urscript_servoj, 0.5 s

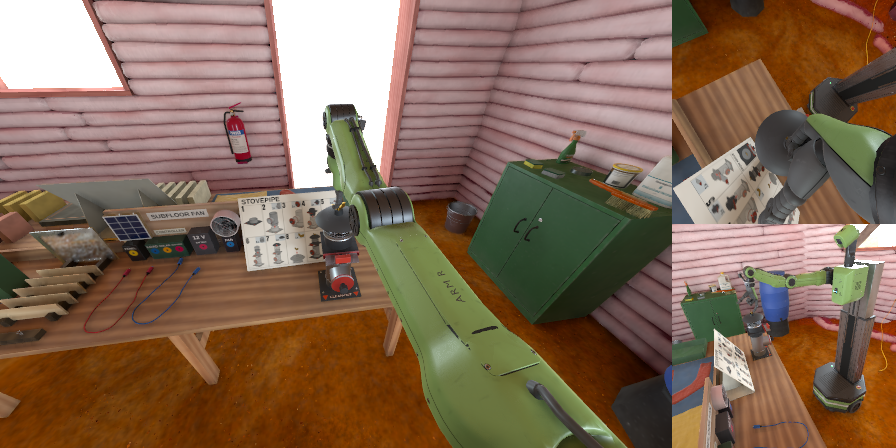R joints 88 4 29 -109 162, 743 -218 410, 69 14 -71, -68 -21 -70, 38, tips 15 -12 123, 20 42 63, 5 40 64, -15 101 121. Torso joints 721. Base. Head -18 36. Camera 134 -27 732, 77 -24 -59, -30 -95 0
servoj([1.5325, 0.0647, 0.5033, -1.8939, 2.8263])
rq_move(153)
set_thumb([0.015, -0.012, 0.123])
set_index([0.020, 0.042, 0.063])
set_middle([0.005, 0.040, 0.064])
set_ring([-0.015, 0.101, 0.121])
set_torso([0.721])
set_base([0.000, 0.000, 0.0000])
set_head([-0.3063, 0.6276])

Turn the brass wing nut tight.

servoj([1.5417, 0.0675, 0.5158, -1.9264, 2.0849])
set_index([0.020, 0.041, 0.064])
set_ring([-0.012, 0.103, 0.122])
set_base([0.000, 0.000, 0.0001])
